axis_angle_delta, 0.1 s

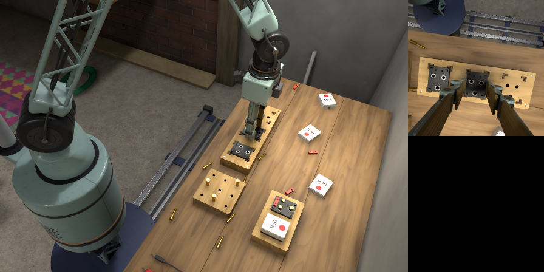R 426 -472 62, 0 1 -100, 100 2 0, 49. Base. Camera -320 -694 886, 58 32 -75, 49 -87 0

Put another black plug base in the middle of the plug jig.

rotation: 0.08 -0.94 0.34 0.2; gripper: 6.0
